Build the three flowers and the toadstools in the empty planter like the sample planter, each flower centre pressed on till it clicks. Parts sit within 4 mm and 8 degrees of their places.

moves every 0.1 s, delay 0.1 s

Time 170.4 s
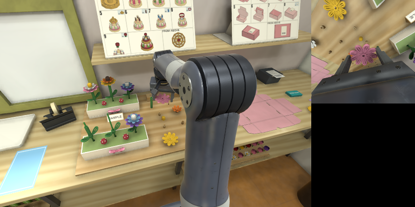C542 R506623390502598520401500512076e523540299 E486541

R457476478500492500500
R456477478499491501500
R456480477499490501500
R454483476500490501500
R454488476500491500500
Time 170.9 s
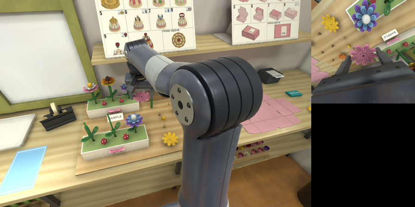C542 R484611379500598520400500498076e520537291 E486541

R453493476500492500500
R453498476500493501500
R453502476500493501500
R454505477500493500500
R459506479499493500500
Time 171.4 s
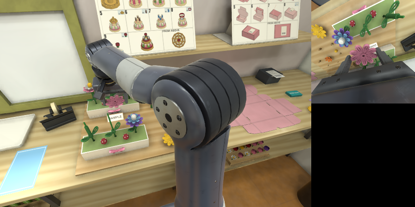C541 R459607366497598520402500482076e513538289 E486541

R466505482499494501500
R476503487500496501500
R484503491500497501500
R490501495500498500500
R494500497500499500500
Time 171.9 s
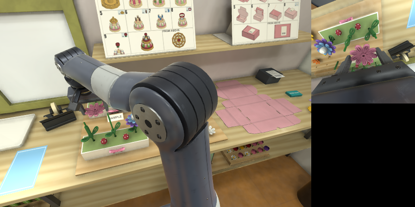C541 R439610356494598519404500472076e507540290 E486541

R498500498500499500500
R500500499
hold
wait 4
R502500500
hold
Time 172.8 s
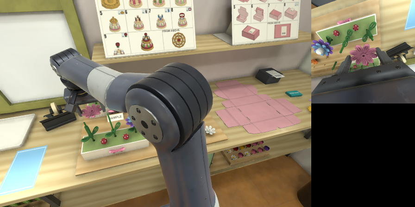C541 R437610355494598519405500470076e505540290 E486541

R502499500
hold
hold
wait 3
R497500494
R492501488500500501500
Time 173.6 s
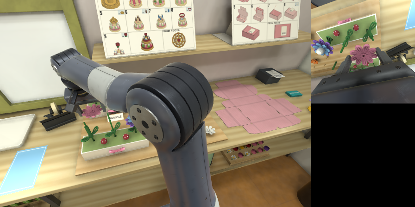C541 R437610355494598519405500470076e506540290 E486541

R487501483
R485502481
R488505485
R494507492
R498507497
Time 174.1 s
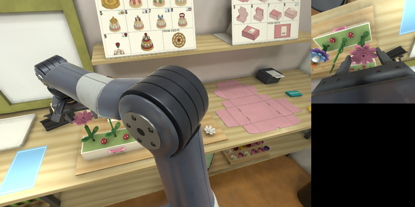C541 R431612347494598520405500470076e504540288 E486541

R500507499
R501508500
R501508500
R501509500
R501511499
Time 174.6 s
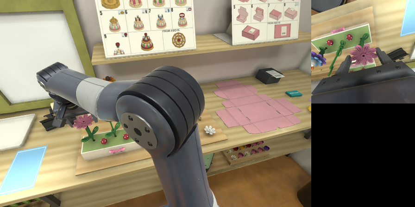C541 R430616347494598519405500470076e503540288 E486541

R501512499
R501509500
R501505500
hold
hold
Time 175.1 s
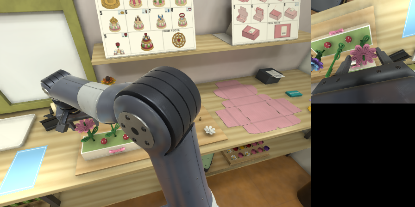C541 R430622346494598519405500470076e502541289 E486541

hold
R501499500500500501510
hold
hold
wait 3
R503495492
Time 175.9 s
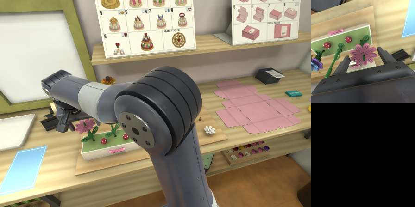C541 R430622346493598519405499470086e502541288 E486541

R507490484
R515486478
R524486479
R535490490499501499500
R545495501498501499485
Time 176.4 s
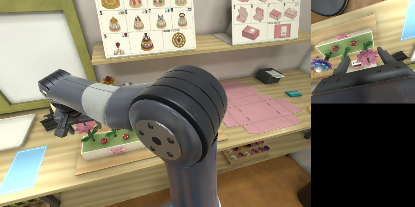C541 R436617339493598520405499470086e510537282 E486541

R550499509497500499500
R552500512497500499500
R553502513
R552504512499501499500
R552506512498501499500
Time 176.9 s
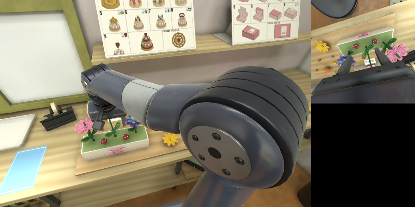C541 R462616343494599516404499471071e523534276 E486541

R553508512498501499500
R552510512498500499500
R551512512498500498500
R551513513498501498500
R550514513498501499500
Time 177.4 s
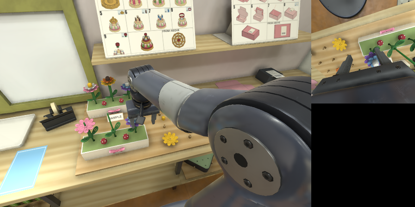C541 R490621350495599512404499472071e529534272 E486541

R550515513498501499500
R550515512498500499500
R550516512498500498500
R550516513498501498500
R550515513498501499500
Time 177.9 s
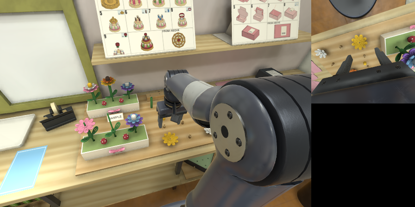C541 R517629356496600507404499473071e529534276 E486541

R550515513498500499500
R551515513498500498500
R551515513
R550515513498501499500
R549515512498501499500
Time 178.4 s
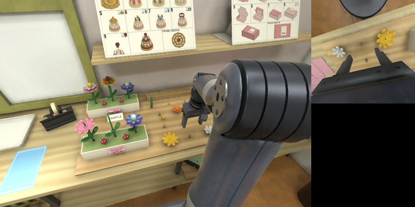C541 R544637363498600504404499473071e534536288 E486541

R543514511
R536511509499500499500
R526507507
R517505504499500499500
R510503502
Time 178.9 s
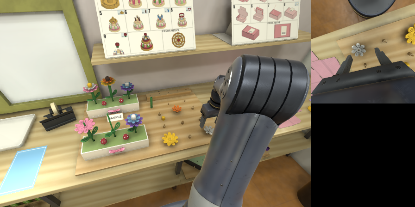C542 R564644368498600501403498474071e542540300 E486541

R507501502
R504501501
hold
hold
hold
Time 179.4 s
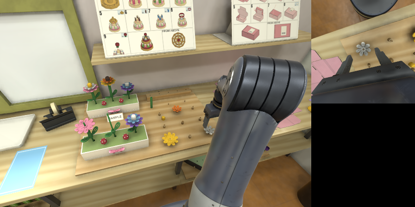C542 R568645370499600500403499474071e544541302 E486541

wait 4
R499500500
hold
hold
R500499499
R500500499500500500497
R500506500
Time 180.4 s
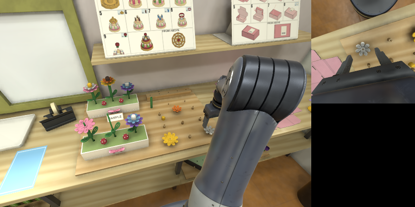C542 R568645370499600500403499474071e543541302 E486541

R500512501500500499500
R500517501
R500519500
R500518500
R500513500
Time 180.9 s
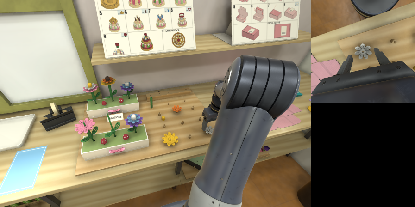C542 R568652370500600500403500474068e545543306 E486541

R500507500
hold
hold
R500499499500500500482
hold
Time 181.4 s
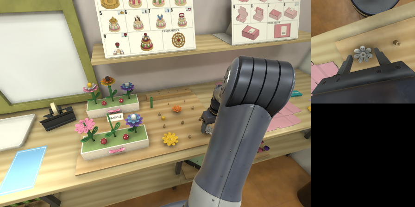C542 R568656370500600500403500474068e545544308 E486541

hold
R500500500
hold
hold
R500491500
R499482499
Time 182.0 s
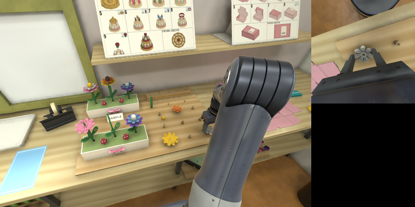C541 R568656370500600500403500474054e545544308 E486541

R494478498
R487480498
R474479497500501500500
R462478495
R455477493
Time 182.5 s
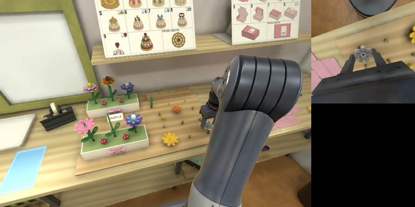C542 R564647369500600500403500475054e541541301 E486541

R453477493
R452476493500501501500
R452476494
R452476494
R452476494
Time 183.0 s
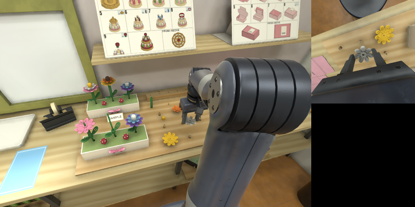C541 R537633366500600501403500476054e532536289 E486541

R452476494500501501500
R452476494
R452476494
R452475493
R453476494500501501500
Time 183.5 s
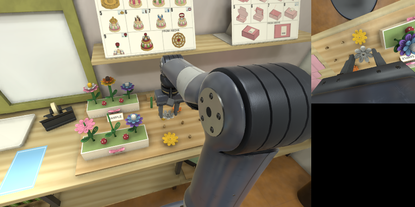C541 R513621363500600501403500477054e527535283 E486541

R453477494
R452478494
R451480494500501500500
R449485494
R449489494
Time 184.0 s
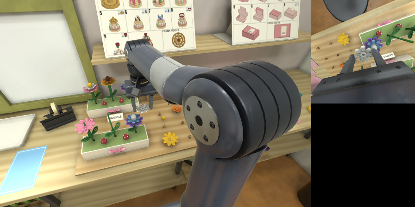C541 R487609359500600501402500478054e523535284 E486541

R448493493
R448498493500501501500
R448502493
R449505493
R455506494
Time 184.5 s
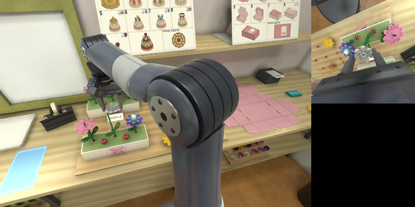C541 R455605355501600501402501480054e511539291 E486541

R462505496
R473504497500501501500
R483502497
R490501498
R494500499
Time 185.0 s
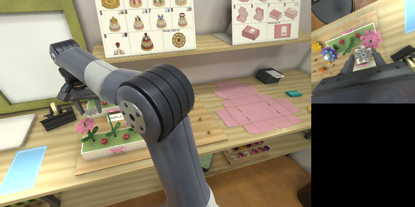C541 R437608352500600501402501481054e501543295 E486541

R497500499
hold
hold
R501499500
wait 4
R502499500
R503499500
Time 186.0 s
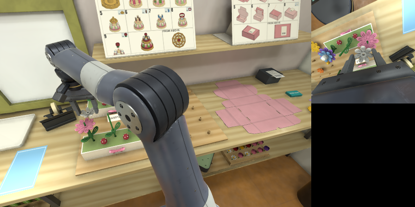C541 R435608352500600501402500481054e499544296 E486541

hold
hold
hold
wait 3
R495501491500500501500
R490502484
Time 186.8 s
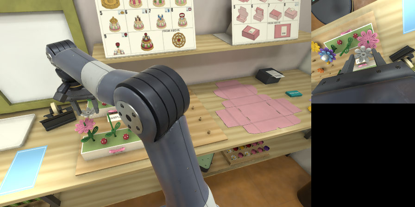C542 R435608352500600501402500481054e499544296 E486541

R490505484501499501500
R492508489
R497509494500500501500
R500509498
R501509499
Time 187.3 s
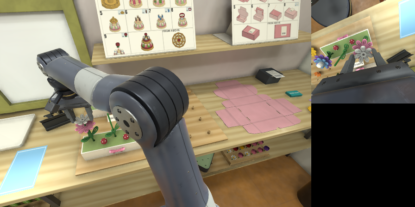C541 R430612346499600502402499480054e499543293 E486541

R501509499
R501510499
R501510499
R500506500
hold
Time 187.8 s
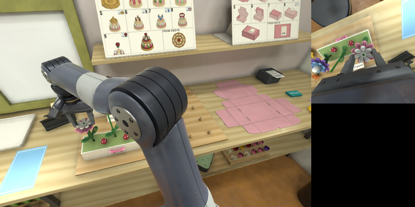C541 R430618345498600502402499480054e498544294 E486541

hold
hold
R502499499500500500510
hold
hold
R501499500
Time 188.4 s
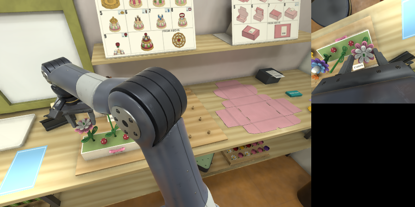C541 R430618345498600502402499480064e498544294 E486541

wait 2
R500494508
R500490517
R505490524
R513493528500500500474
R525503527500502500500
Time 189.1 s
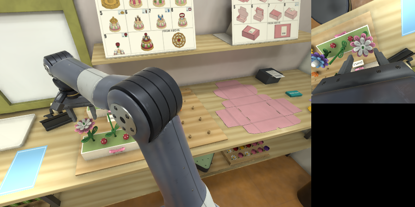C541 R431615352499600501402499480064e497545297 E486541

R537513523500503500500
R543519521500503500500
R545520520500503500500
R546521520500504500500
R546520521500504500500
